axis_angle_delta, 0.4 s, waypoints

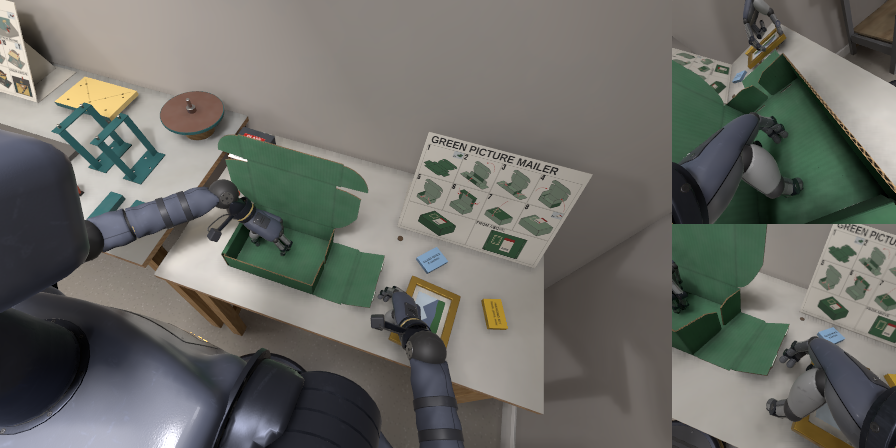R 366 -282 59, 1 38 -92, 100 -1 0, 59, tips 15 10 124, 23 84 125, 6 84 125, -10 40 66, -22 39 59. L 458 66 17, 1 0 -100, -3 100 0, 65, tips 16 -5 124, 24 -86 125, 6 -85 125, -10 -41 64, -21 -39 58. Base. Camera 81 -221 885, 51 13 -85, 32 -95 4

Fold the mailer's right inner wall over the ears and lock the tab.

right position: 0.1 1.1 -3.4; rotation: 1.00 0.03 0.01 3.7; gripper: 5.9; thumb: 0.0 0.0 0.0; index: 0.0 0.0 0.0; middle: 0.0 0.0 -0.1; ring: 0.0 0.0 0.0; little: 0.0 0.0 0.0
left position: -0.3 0.5 -1.9; rotation: 0.47 0.85 -0.25 0.6; gripper: 6.2; thumb: -0.1 -0.4 0.0; index: 0.0 0.0 0.0; middle: 0.0 -0.1 0.0; ring: 0.0 0.0 0.0; little: 0.0 0.0 0.0
base: 0.0 0.0 0.0
